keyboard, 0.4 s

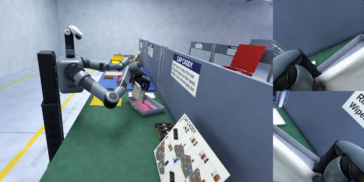R 91 432 1301, -1 100 0, 90 0 43, 0, tips 16 35 122, 24 48 124, 6 54 121, -14 43 57. L 12 435 1470, -1 100 0, -90 -1 -44, 0, tips 17 -36 124, 24 -50 125, 6 -48 125, -14 -42 56. Base. Camera 665, 2 33 94, 100 -6 0

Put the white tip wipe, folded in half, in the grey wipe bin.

R> f13 w1 L> a1 f13 w1
